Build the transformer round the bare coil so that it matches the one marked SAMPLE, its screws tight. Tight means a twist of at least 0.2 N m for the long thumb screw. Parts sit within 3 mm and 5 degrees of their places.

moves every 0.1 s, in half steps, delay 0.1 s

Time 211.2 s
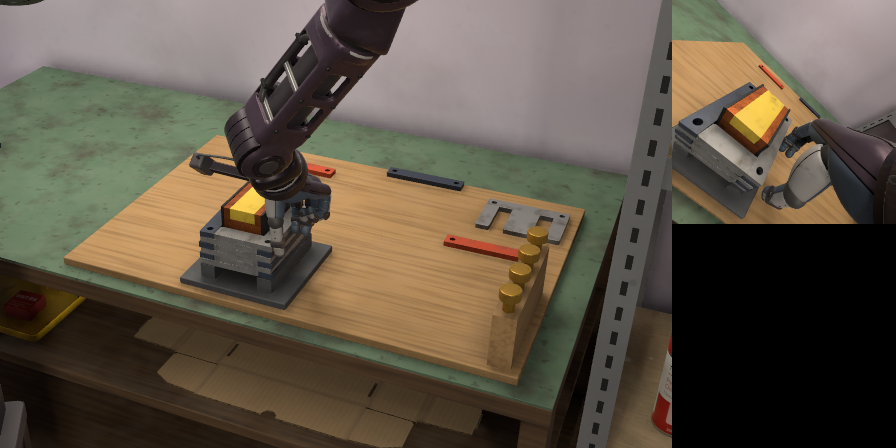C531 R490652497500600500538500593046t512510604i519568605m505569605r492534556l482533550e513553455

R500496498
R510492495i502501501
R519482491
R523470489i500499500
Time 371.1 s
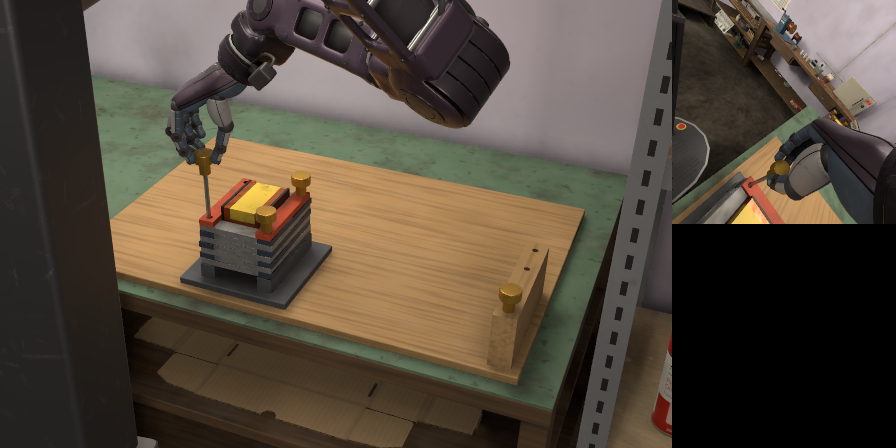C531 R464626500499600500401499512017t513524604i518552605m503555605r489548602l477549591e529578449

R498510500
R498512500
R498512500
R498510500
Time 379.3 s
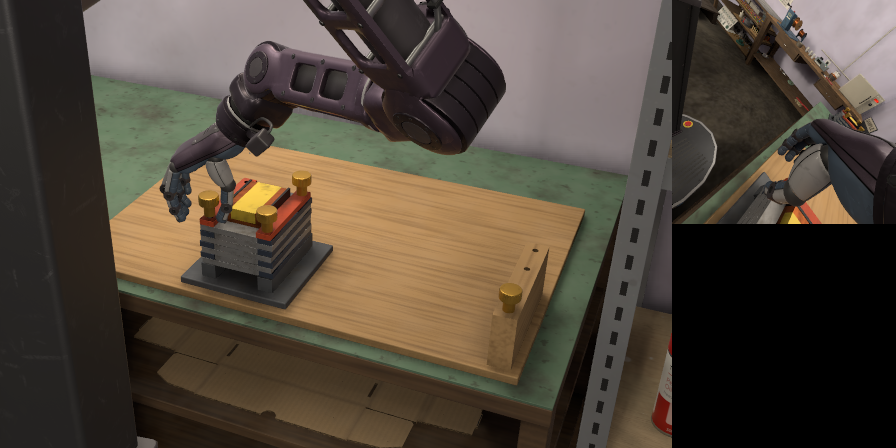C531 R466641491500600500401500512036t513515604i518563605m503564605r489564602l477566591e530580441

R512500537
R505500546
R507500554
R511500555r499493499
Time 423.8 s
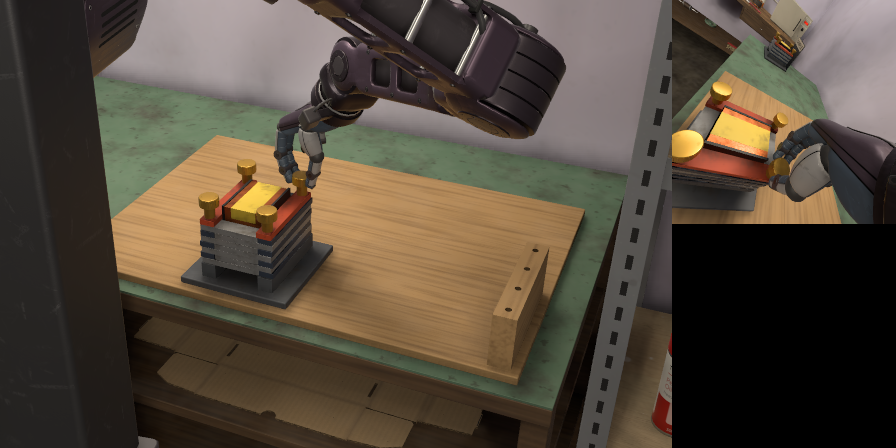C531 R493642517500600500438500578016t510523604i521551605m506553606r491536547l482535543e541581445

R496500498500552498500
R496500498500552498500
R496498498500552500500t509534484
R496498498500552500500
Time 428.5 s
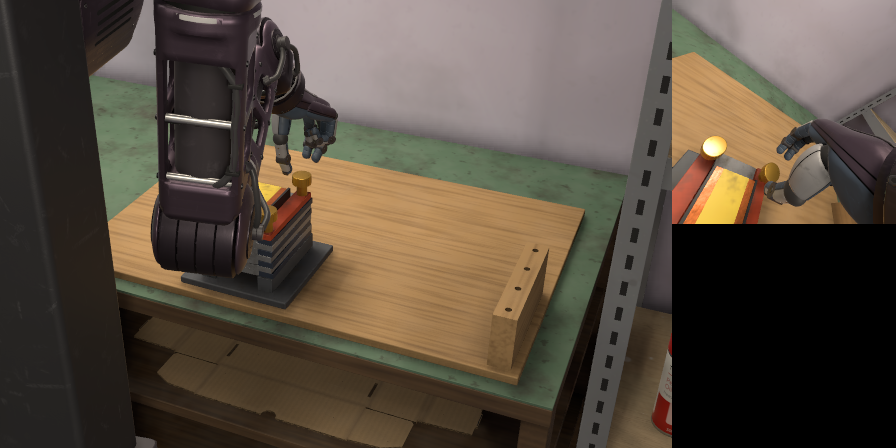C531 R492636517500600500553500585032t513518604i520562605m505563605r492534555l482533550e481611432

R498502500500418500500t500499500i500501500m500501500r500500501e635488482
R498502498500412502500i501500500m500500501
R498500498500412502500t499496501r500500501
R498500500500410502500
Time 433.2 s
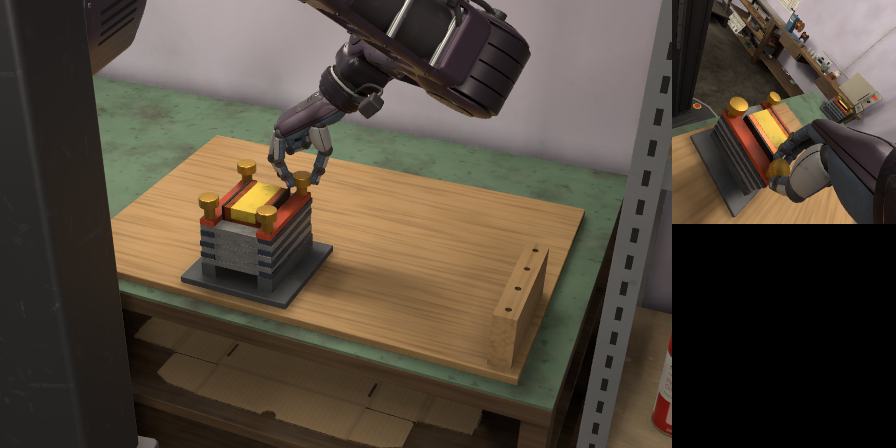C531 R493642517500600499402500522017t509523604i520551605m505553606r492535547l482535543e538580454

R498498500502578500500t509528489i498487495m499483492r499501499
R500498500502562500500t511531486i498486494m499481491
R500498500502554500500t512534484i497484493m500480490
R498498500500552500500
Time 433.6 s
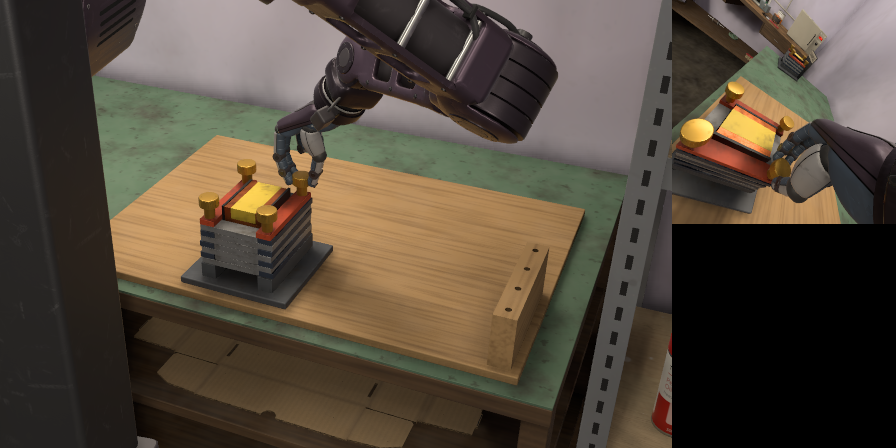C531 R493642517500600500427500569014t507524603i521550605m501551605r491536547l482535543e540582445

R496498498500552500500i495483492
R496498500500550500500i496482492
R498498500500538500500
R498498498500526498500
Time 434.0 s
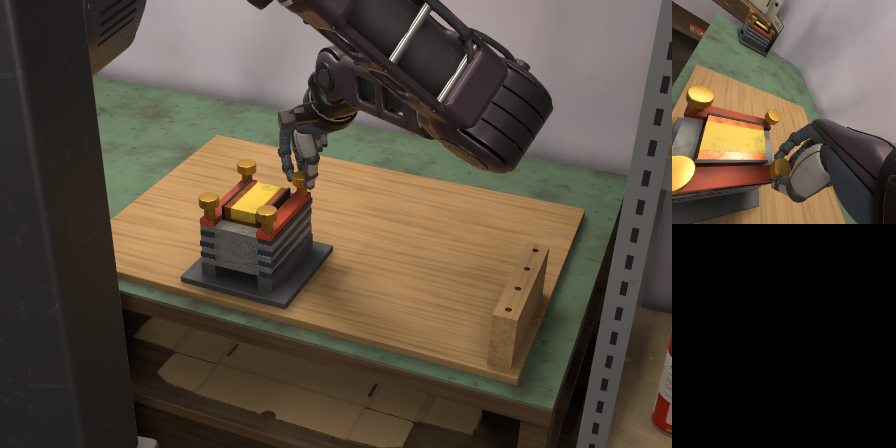C531 R493642517499600500456500590014t508524603i519552605m499550605r491536547l482535543e537587440

R498498498500520498500
R496498498500518500500t512533484i495480491
R496498498500518500500
R494498498500518500500t513532484i493479490
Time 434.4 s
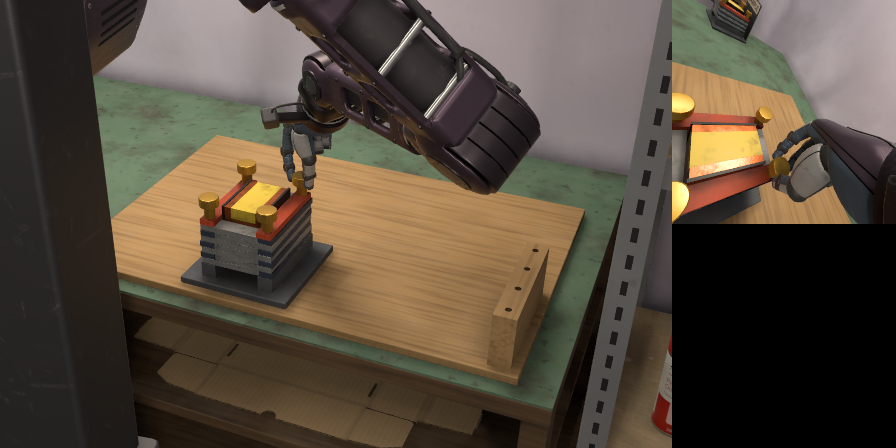C531 R493642517500600500469500595010t508526603i526549605m500549604r491536547l482535543e535590438

R492496498500518500500i489479489m504487493
R492496498498518500500i489478488
R492498500498516500500t508530485i493483493m504487493
R494498500500516500500
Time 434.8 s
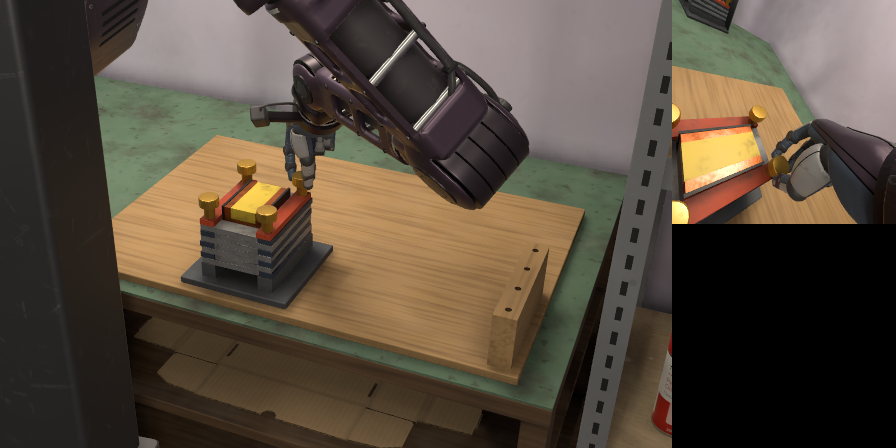C531 R493642517500600500480500598011t507526603i523552605m500548604r491536547l482535543e533592437

R494498498500518498500
R494498500498518498500
R494498500498518500500
R496498500500518500500
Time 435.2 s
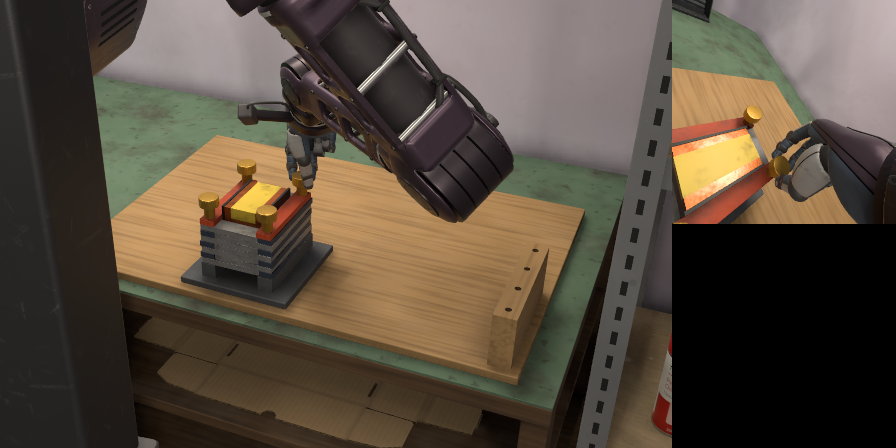C531 R493642517500600500494500600010t504528602i523551605m500550605r491536547l482535543e529595436

R496498500500516500500t513529486m505485491
R496498500498516498500
R496498500498518498500
R496498500500518500500
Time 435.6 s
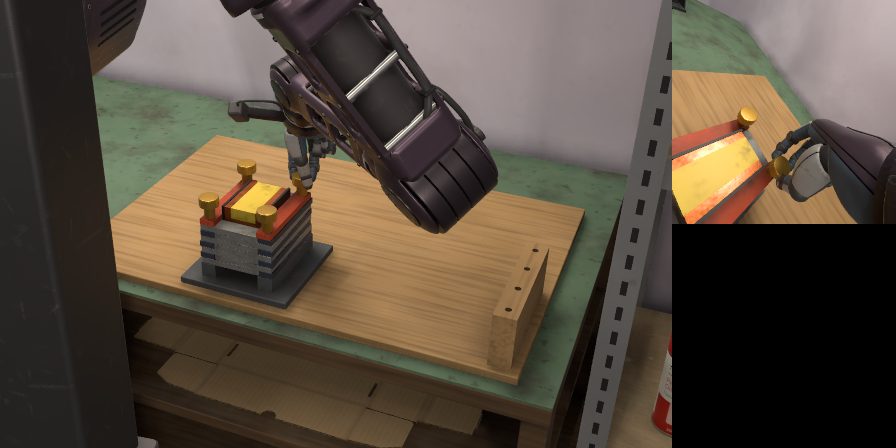C531 R493642517500600500506500600010t503528602i523551605m499550604r491536547l482535543e525598435

R496496500500518500500t515529486m505485492
R496496500498518498500
R496498500498518498500
R488498497500516500500t513529486i494481492m498482491
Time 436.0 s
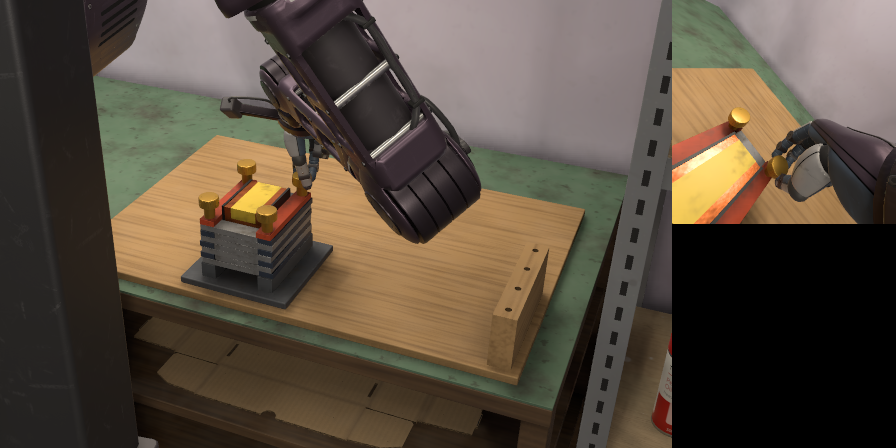C531 R494642517500600500518500598012t506527603i523553606m506550604r491536547l482535543e523600435

R484496495500516500500
R486496497498516500500m497482490
R486498497498510502500
Rt515529485i497480491m499484490
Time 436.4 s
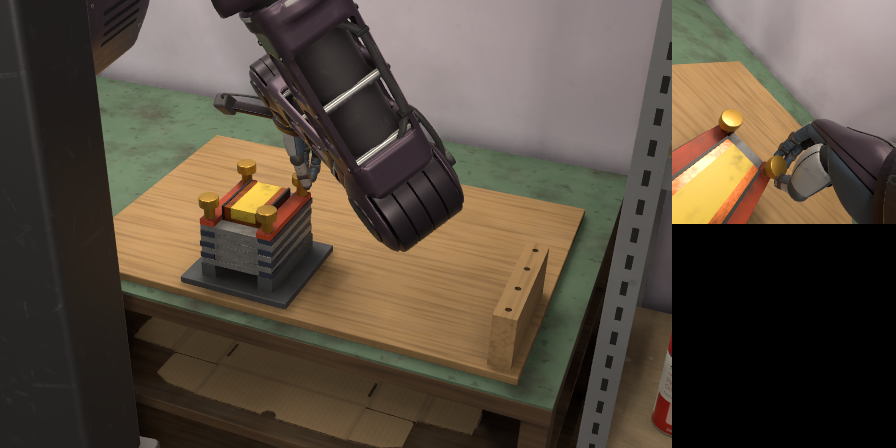C531 R494642518501600500531500595011t505527603i519553606m505549604r491536547l482535543e518602435

Rt516530485m500485491
hold
R488496495t513523491i501482493m500489494
R486494497t504508498i502493498m501497499
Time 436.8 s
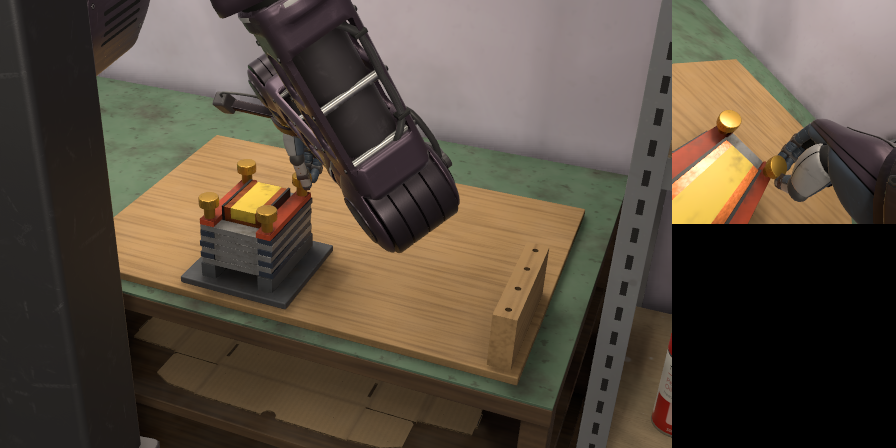C531 R494642517500600500532500595010t506527603i515553605m504547603r491536547l482535543e518602435

R486492497t499498500i501501500m501503501
Rt498496500i499503500m500505501
R486492499t499494500i499504500m500506500
R488492499500498500500t504487501i501510500m500512500r500499503l500499503
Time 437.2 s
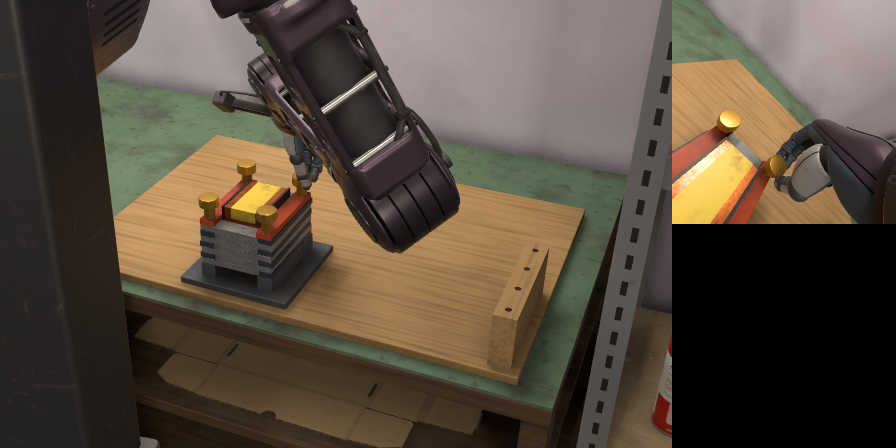C531 R494642517500600500532500595016t505526603i517557606m504552605r491536547l482535543e518602435

R494492500t506489501i502510499m501512499
R498488498t506493501i502504499m501511499r500498506l501498505
R500482498t504499501i502499500m501504500r500500504l500500503
R500480500i501498500m500499501r500500503l500500503
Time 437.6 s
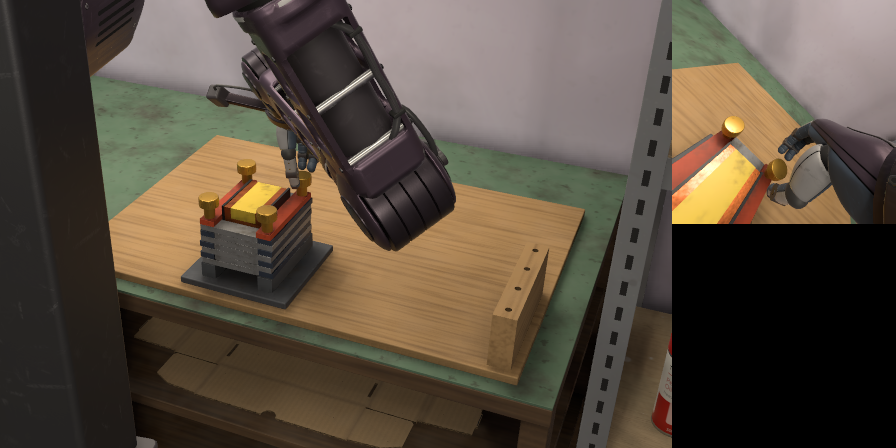C531 R492639517500600500531500595039t510514604i519565605m505566604r491534551l482533546e519602436

R498480502t502501500m500497501r500500502l500500501
R498488500l500500501
Rt501500500r500500502l501500501
hold
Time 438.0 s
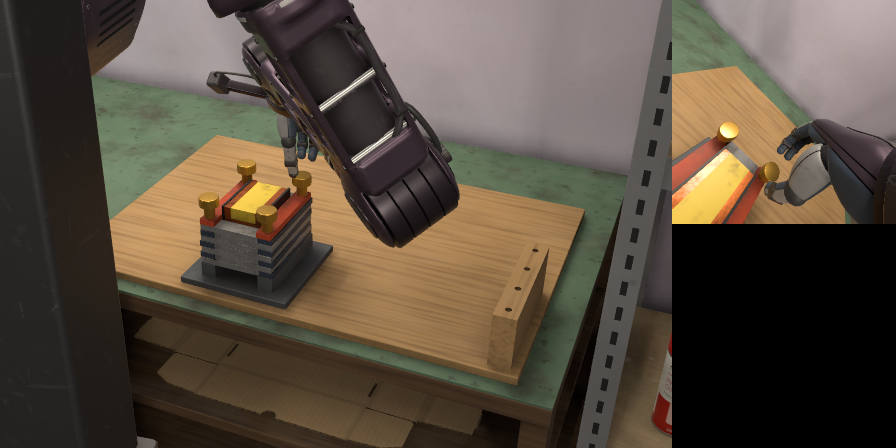C531 R493636517500600500531500595036t512515604i519564605m505564605r491534554l481533548e519601436

R498500500r500500501
Rr500499501
Rl500499501
R498500502
hold
R498500502
hold
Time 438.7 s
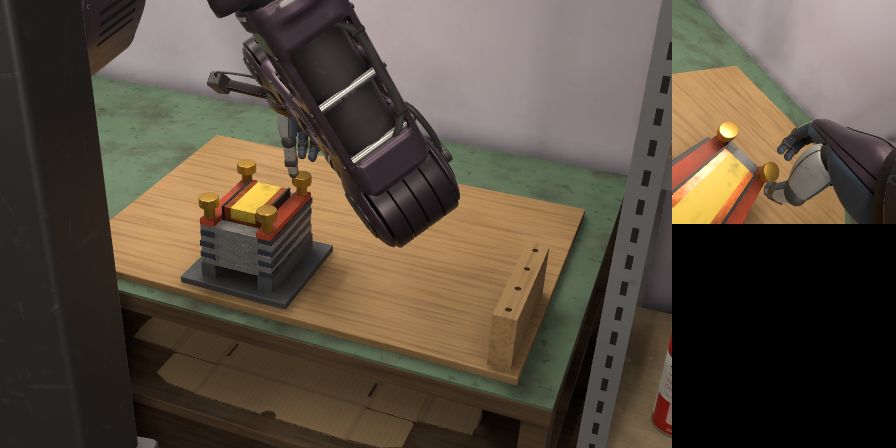C531 R493636517500600500531500595036t512515604i519564605m505564605r491534556l482533550e519602436

hold
R496496498500492500500
R494494494500482500500e526486497
R495490488500468500500
R493488484500454500500
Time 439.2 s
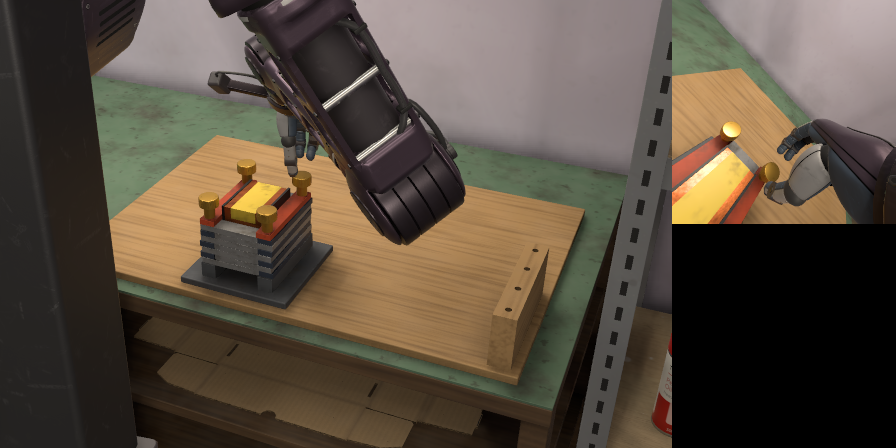C531 R492635517500600500525500597036t512515604i519564605m505564605r491534556l482533550e521600436

R491488481500442500500
R489488477500434500500
R487490475500428502500
R489494475500428502500
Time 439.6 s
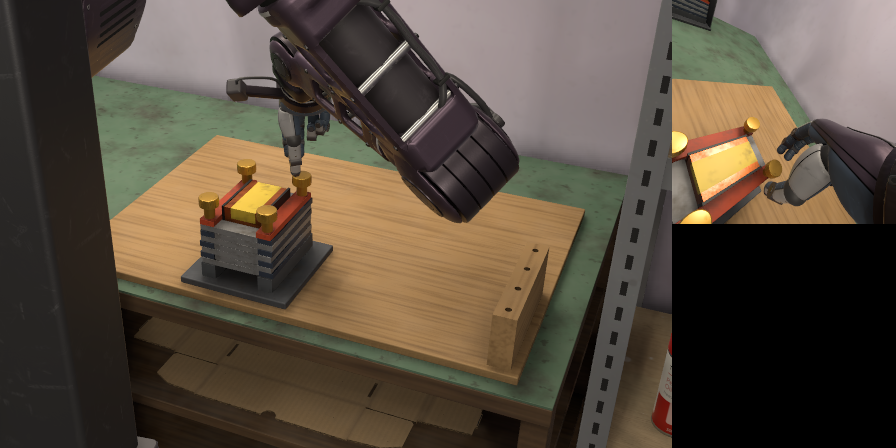C531 R490633512501600500479500598036t512515604i520564605m505564605r491534556l482533550e536590435

R489498477500428502500
R489500477498428502500
R489500477498428500500
R489500477500428500500
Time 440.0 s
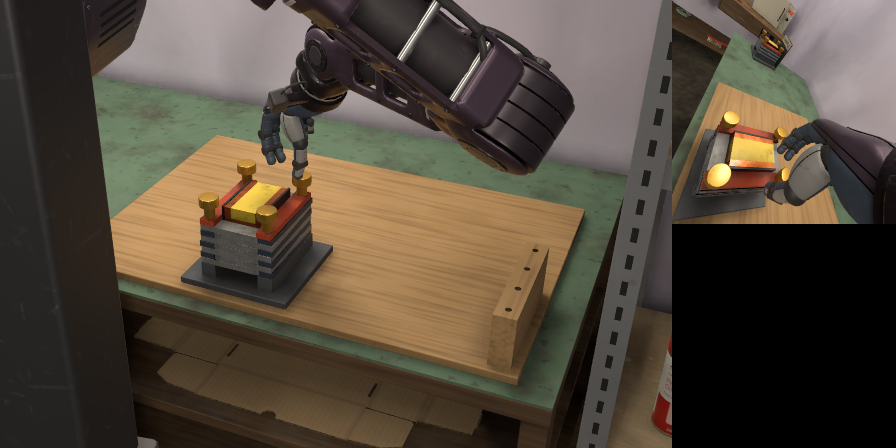C531 R488632507500600500432500574036t512515604i520564605m505564605r491534556l482533550e544580438

R487498475500428502500
R487498475498428502500
R487500475498428500500
R487502477500428500500
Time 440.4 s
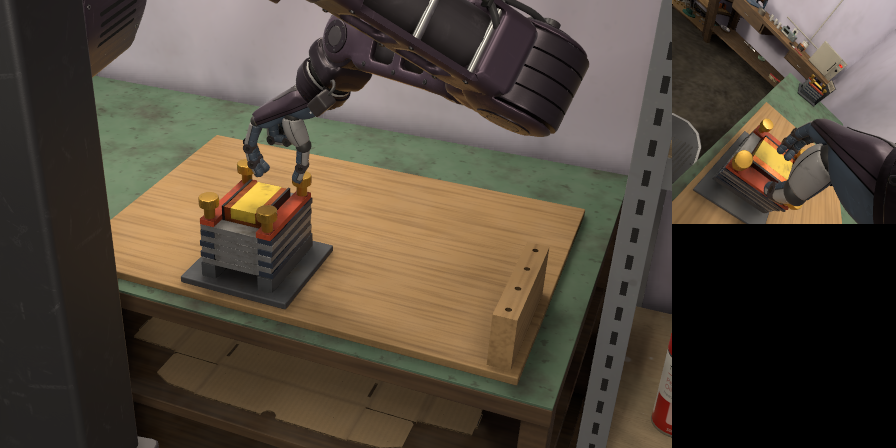C531 R486632502500600500405500530036t512515604i520564605m505564605r491534556l482533550e545576444

R487506477500428502500
R487508477498428502500
R487512477498436500500e486498541
R491512481500446498500e492486542
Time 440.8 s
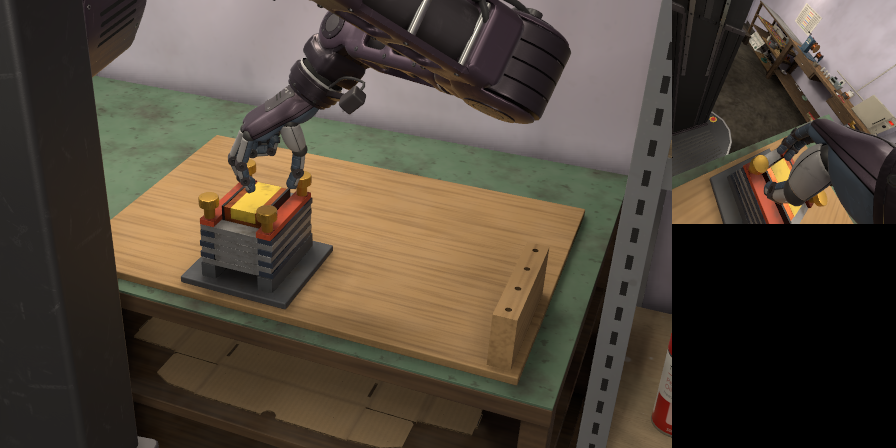C531 R484634497499600500402499478036t512515604i520564605m505564605r491534556l482533550e542577452

R495510486500460498500e496482536
R494506492500474500500e499484526
R496502496500488500500e499490514
hold
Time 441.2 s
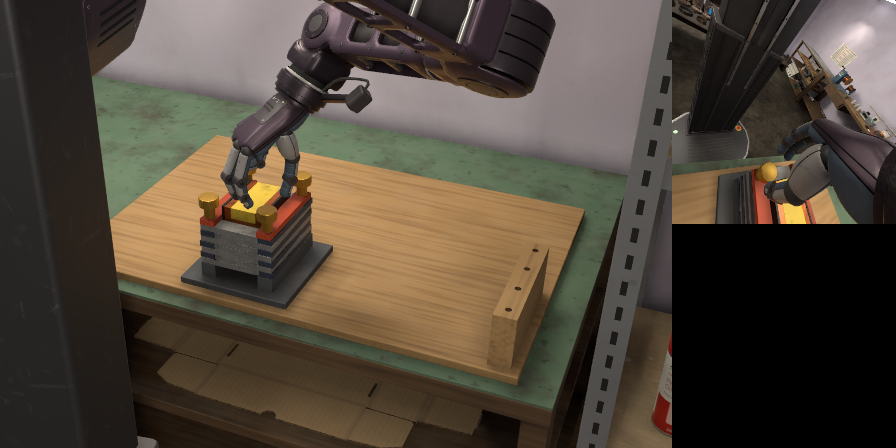C531 R483636494500600500411500454036t512515604i520564605m505564605r491534556l482533550e541574458

R498500498
hold
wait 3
R498504500t500503500i500499500m500498500
R498512500t501511498i500495499m500495498r500500498l501500499e500496506
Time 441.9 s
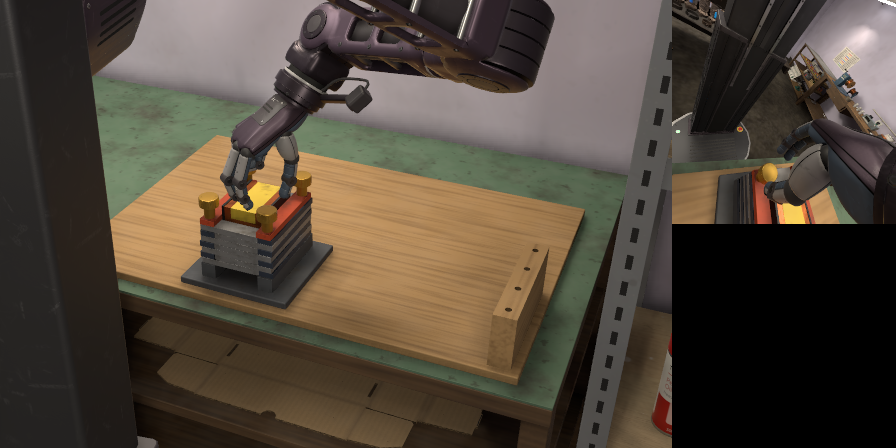C531 R483636494500600500411500454036t512515604i520564605m505564605r491534556l482533550e541574458

R498520500t500504500i500498500m500498500r500500499l501500500e499494510
R500524500t501512498i500494500m500494499r500500498l500501498e496500508
R498522500t500496501i500500501m500501501r500500501l500500501
R498516500l500500501
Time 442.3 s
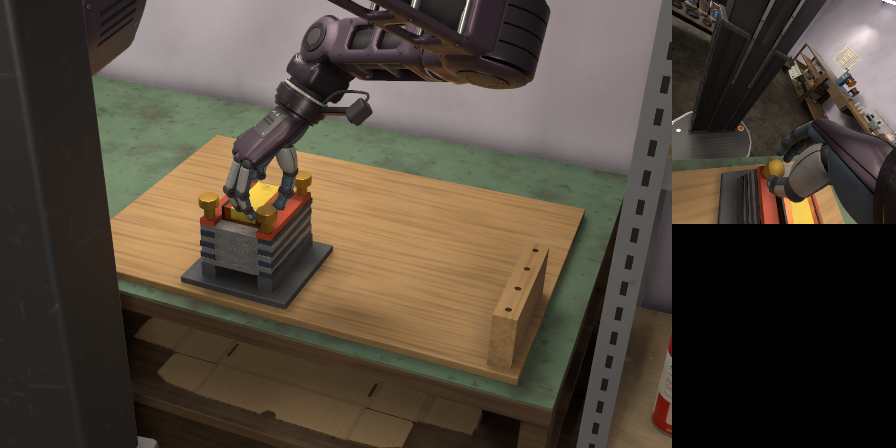C531 R484641495500600500411500454023t513523604i520559605m505558605r491534554l482533549e540574459

R496508498t500493501
Rt500496500
Rt500499500
hold
Rt500505500i500494500m500495500
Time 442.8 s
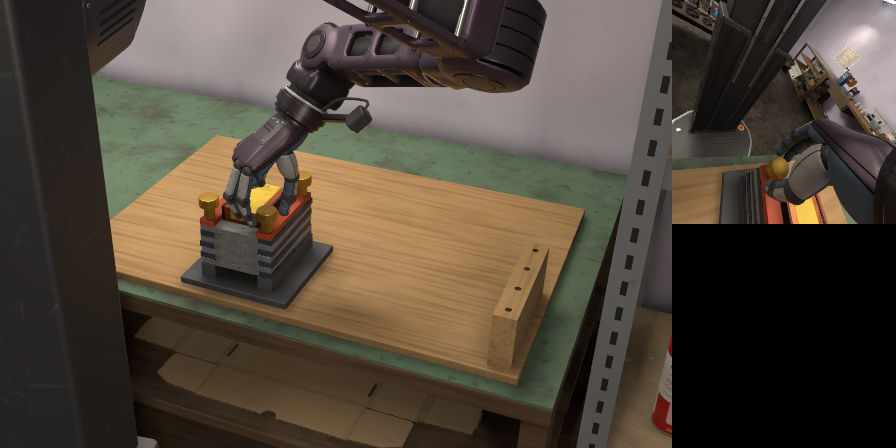C531 R483642494500600500411500454031t513517604i520560606m505561605r491534556l482533550e540574459

Rt500505500
Rt500505500i500494500m500495500
Rt500504500i500493500m500495500
Rt500499500i500495500m500495500
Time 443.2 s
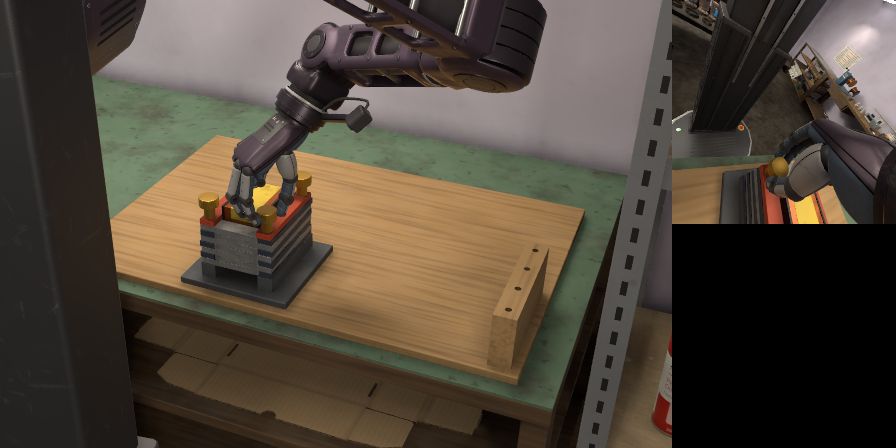C531 R483642494500600500411500454021t513521605i520554606m505555605r491534556l482533550e540574459

Ri500499499m500495500
Rt500507499i499494498m500497499
Rt502522493i498488496m500492496r500500498l500500498
Rt502528490i498484495m500488494l501500498
Ri498484494r500500497
Ri498483494m499488494l501500498
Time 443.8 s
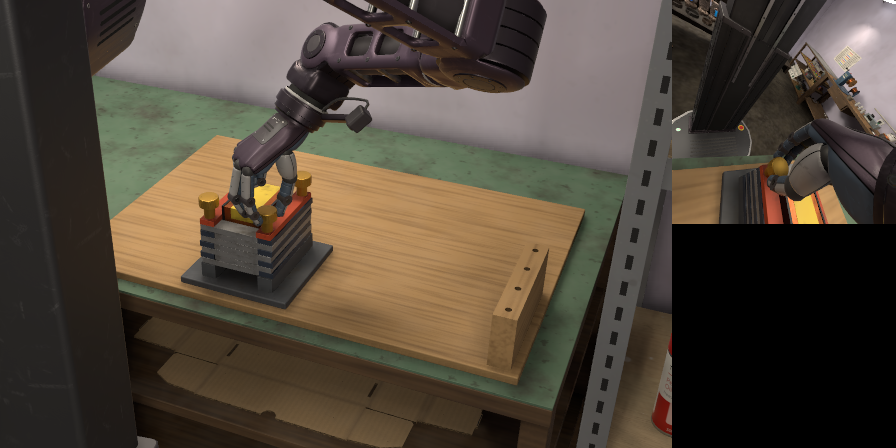C531 R483642494500600500411500454017t513523604i521553606m506553605r491534554l482533548e540574459

Ri497484494r500500498
Rt503525490r500500498l500500498
hold
Rr500500498l500500498
hold
R498500500500526500500t504525491m500489495r500500498l500501498
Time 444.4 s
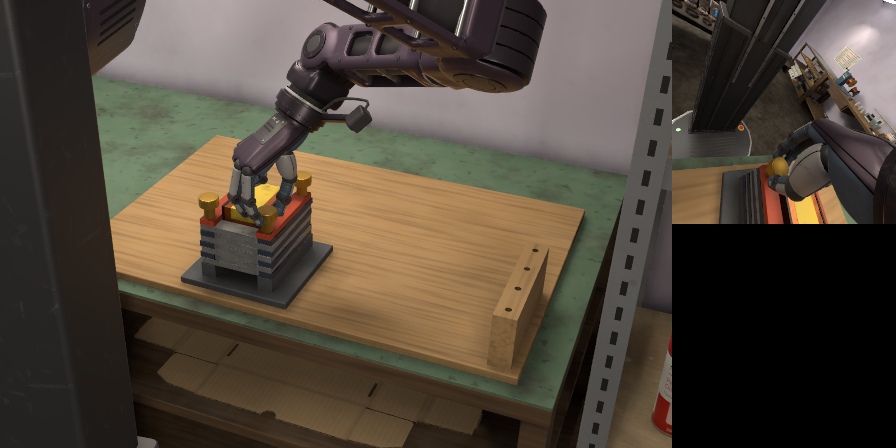C531 R483642494500600500411500454017t512523604i521552606m505552605r492533551l482533546e540574459

R498500500500564500500
R498500498500588500500t505526490i496484494r500501498
R500500498500594500500t505530487i496482492m499487494l500501499
R498500498500582500500t506533485i496480492m499485493
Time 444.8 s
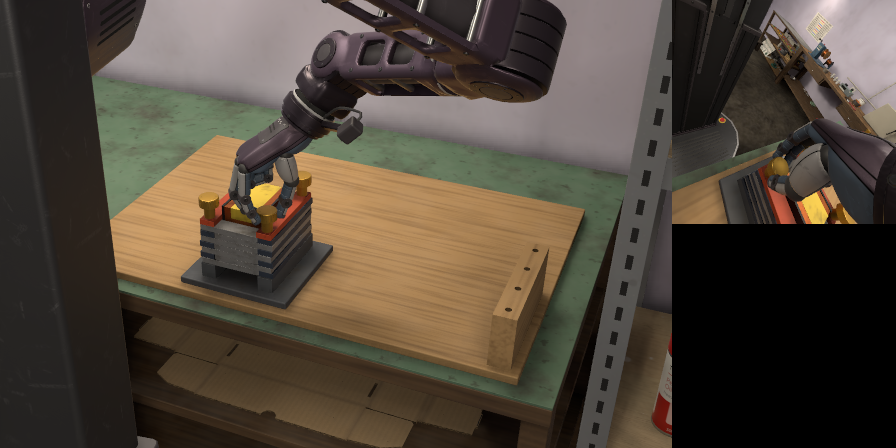C531 R483642494500600500400500499017t512523604i520552606m505552605r492534549l482534544e545573448

R498500498500566500500t506535483i496478490m499484492r500501499l500501499
R498500500500556500500
R498500498500552500500t507535483r500501499
R496500496500552500500t508534483m503489494r500501499
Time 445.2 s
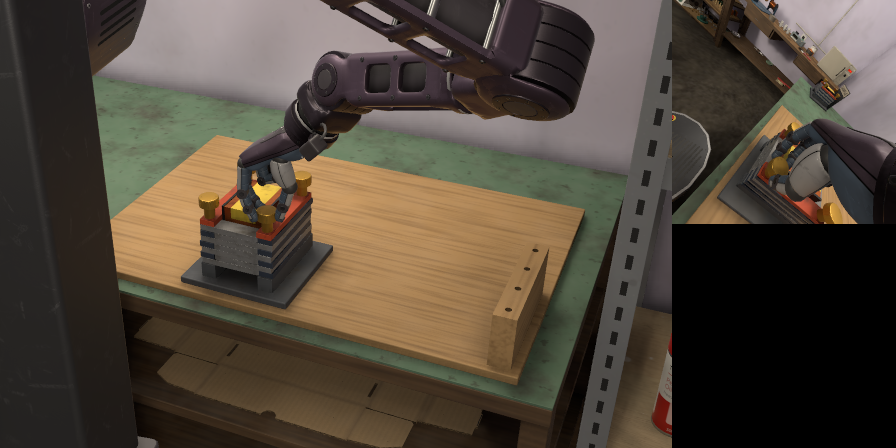C531 R484642495500600499411500546013t510524604i524551605m501548603r492535548l482535543e547574440

R494500496500550500500
R494500496500550498500t510533483i491479489r500501499
R492500496500552498500
R492500496500552500500t512533484i491478489m500486494
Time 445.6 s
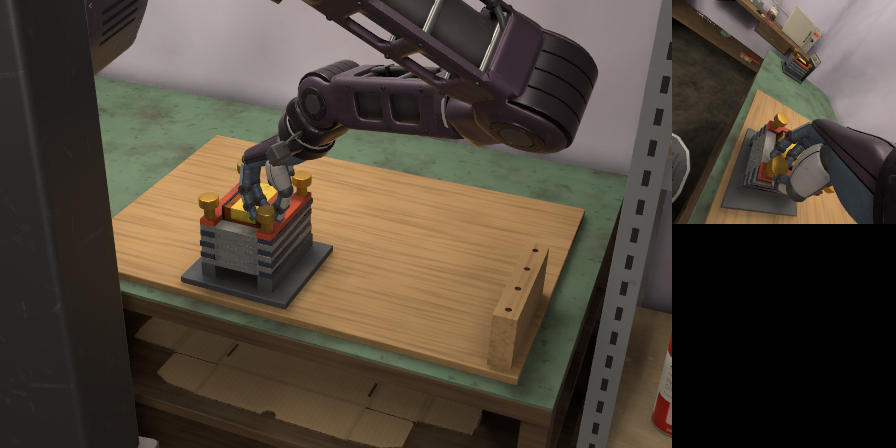C531 R484642495500600499430500572013t508525603i525550605m504551604r492536547l482535543e545578434

R494498498500552500500
R494500498500552498500
R492500498500552498500t513534483i494476488
R492500496500552500500e461540476
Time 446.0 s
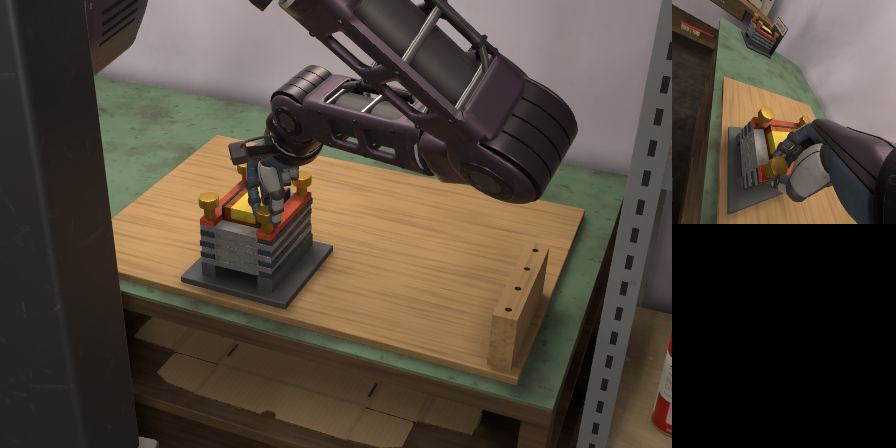C531 R484642495500600500467500594014t509524604i521552606m505550604r492536547l482535543e538588425

R492500498500550500500
R492500498498536500500
Rt512535482m500489494
R490500497500504500500
